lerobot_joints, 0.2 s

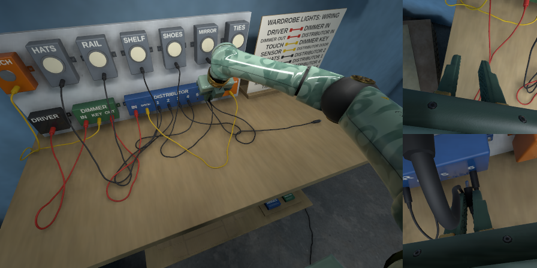R joints 87 36 -79 75 83 -80 64, 688 -251 88, 51 1 -86, -1 -100 -1, 10. L joints 137 67 -122 122 102 -81 79, 507 319 203, 52 1 -85, 0 -100 -1, 27. Torso joints 313. Base. Head -20 45. Camera 153 -28 471, 66 -24 -71, -34 -94 0
{"right_j1.pos": 86.6, "right_j2.pos": 36.4, "right_j3.pos": -78.9, "right_j4.pos": 74.6, "right_j5.pos": 83.4, "right_j6.pos": -79.6, "right_j7.pos": 64.2, "right_grip.pos": 9, "left_j1.pos": 137.1, "left_j2.pos": 67.3, "left_j3.pos": -121.8, "left_j4.pos": 121.9, "left_j5.pos": 101.6, "left_j6.pos": -80.6, "left_j7.pos": 79.0, "left_grip.pos": 24, "t1.pos": 312.6, "forward.pos": 0.0, "left.pos": 0.0, "turn_left.pos": 0.0, "pan.pos": -19.9, "tilt.pos": 45.0}

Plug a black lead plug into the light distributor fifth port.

{"right_j1.pos": 86.5, "right_j2.pos": 36.4, "right_j3.pos": -78.8, "right_j4.pos": 74.7, "right_j5.pos": 83.1, "right_j6.pos": -79.3, "right_j7.pos": 64.2, "right_grip.pos": 0, "left_j1.pos": 137.1, "left_j2.pos": 67.3, "left_j3.pos": -121.8, "left_j4.pos": 121.9, "left_j5.pos": 101.6, "left_j6.pos": -80.5, "left_j7.pos": 78.9, "left_grip.pos": 24, "t1.pos": 312.6, "forward.pos": 0.0, "left.pos": 0.0, "turn_left.pos": 0.0, "pan.pos": -19.9, "tilt.pos": 45.0}
